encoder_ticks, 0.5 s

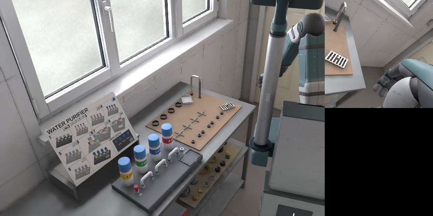R joints -23 17 132 -6 0, 481 195 222, 0 0 -100, 92 39 0, 33, tips 15 23 125, 21 70 125, 4 70 125. Torso joints 695. Base. Camera -1080 184 1166, 76 31 -57, 33 -94 -6
1787,2240,3547,1982,2047,33,15,23,125,21,70,125,4,70,125,695,0,0,2048

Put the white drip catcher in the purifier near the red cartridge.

1784,2241,3548,1981,2049,33,15,23,125,21,71,126,4,71,125,695,92,11,2208
